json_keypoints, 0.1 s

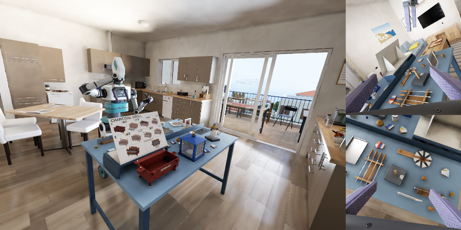R 470 -190 377, 45 6 -89, 14 -99 0, 128. L 362 209 298, 57 -82 -9, -77 -49 -41, 128. Base. Camera 1764 -1046 644, -58 77 -25, 79 61 7
{"right": {"points": [416.2, -197.3, 484.2, 460.2, -116.5, 377.3, 480.5, -263.1, 377.4]}, "left": {"points": [294.0, 307.5, 309.4, 305.2, 173.3, 267.9, 419.3, 245.7, 328.2]}, "base": [0.0, 0.0, 0.000]}

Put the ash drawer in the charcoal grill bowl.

{"right": {"points": [416.6, -196.8, 484.1, 460.4, -116.1, 377.1, 480.9, -262.7, 377.3]}, "left": {"points": [315.8, 323.0, 316.7, 319.3, 192.2, 264.2, 439.6, 255.8, 322.4]}}
